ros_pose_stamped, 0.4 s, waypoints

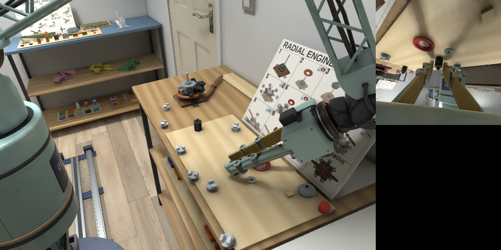R 591 -227 847, -59 52 -61, -66 -75 -1, 33. Camera 292 -753 1353, 26 80 -53, 93 -36 -9
pose: {position: {x: 0.5912, y: -0.2265, z: 0.8475}, orientation: {x: -0.841, y: 0.314, z: 0.412, w: 0.157}}
gripper: {position: 0.0334}

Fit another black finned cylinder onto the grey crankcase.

pose: {position: {x: 0.5912, y: -0.2265, z: 0.8476}, orientation: {x: -0.841, y: 0.314, z: 0.411, w: 0.157}}
gripper: {position: 0.0244}
